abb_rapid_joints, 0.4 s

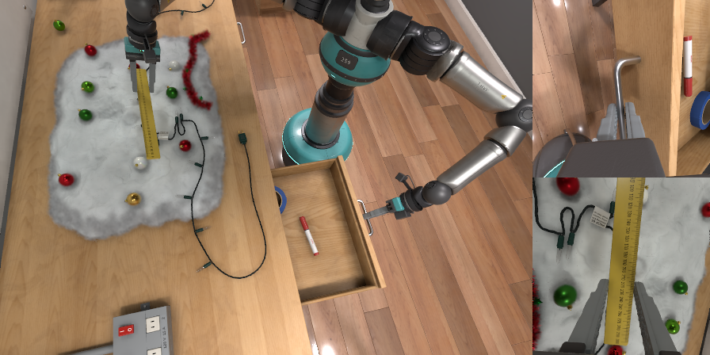R joints 118 64 -109 73 -88 78 -43, 511 -441 276, 38 -9 -92, 71 -61 35, 33. L joints 89 86 -121 103 114 -30 40, 383 322 34, 41 -42 -81, 57 -57 59, 10. Torso joints 81. Camera 779 129 935, -33 -17 -93, -55 83 4
T_ROB_R: MoveAbsJ [117.8,63.8,-109.2,72.8,-88.4,78.0,-43.4], vmax, fine, tool0;
T_ROB_R: g_MoveTo 33.0;
T_ROB_L: MoveAbsJ [88.8,85.8,-120.8,102.8,114.2,-29.8,40.2], vmax, fine, tool0;
T_ROB_L: g_MoveTo 9.8;
Set_torso [80.8];

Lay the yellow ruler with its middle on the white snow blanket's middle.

T_ROB_R: MoveAbsJ [110.6,61.0,-106.8,49.8,-85.7,71.7,-64.1], vmax, fine, tool0;
T_ROB_R: g_MoveTo 23.4;
T_ROB_L: MoveAbsJ [88.9,86.2,-120.9,102.5,113.4,-30.0,40.1], vmax, fine, tool0;
T_ROB_L: g_MoveTo 0.0;
